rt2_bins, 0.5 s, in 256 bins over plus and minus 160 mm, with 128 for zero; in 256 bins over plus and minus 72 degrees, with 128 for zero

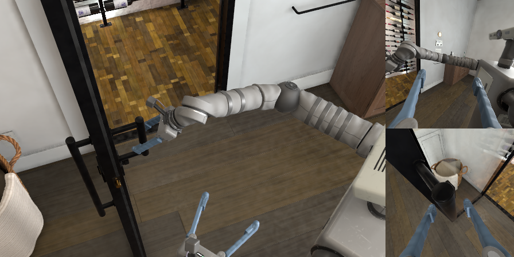R 717 137 1144, 62 35 -71, 49 -87 0, 74. L 309 243 1306, 10 -99 -7, -99 -10 -2, 124. Camera 121 624 2224, 36 -46 -81, -79 -61 0

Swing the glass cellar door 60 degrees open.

0 126 121 128 128 128 129 255 128 128 128 128 128 128 0
